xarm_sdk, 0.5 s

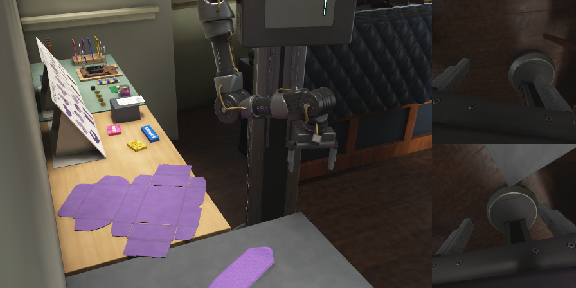R 389 4 941, 0 0 -100, 0 -100 0, 110. L 414 431 1003, 0 0 -100, 0 -100 0, 110. Base. Camera 1522 -362 1650, -88 6 -48, 8 100 -1
right.set_servo_cartesian([388.6, 4.5, 941.4, -180.0, 0.1, 0.0])
right.set_gripper_position(850)
left.set_servo_cartesian([413.5, 430.9, 1002.6, 180.0, 0.1, 0.0])
left.set_gripper_position(850)
base.move(0.0, 0.0, 0.0)

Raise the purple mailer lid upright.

right.set_servo_cartesian([387.0, 4.8, 942.1, -180.0, 0.0, 0.0])
left.set_servo_cartesian([411.3, 431.9, 1003.3, 180.0, 0.0, 0.0])
base.move(86.5, -3.2, -4.3)
